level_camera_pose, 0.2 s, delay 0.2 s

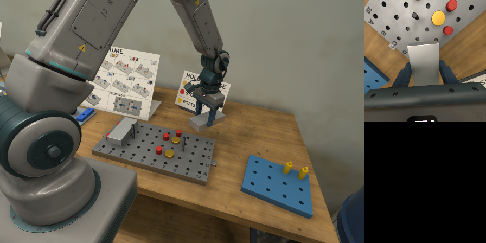R 120 420 616, 0 100 1, -60 -1 80, 56. Base. Camera 552, 5 58 81, 100 -9 0
R530605404500600501440499580056 B500500500

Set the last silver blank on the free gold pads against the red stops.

R510599389500600501409500541040
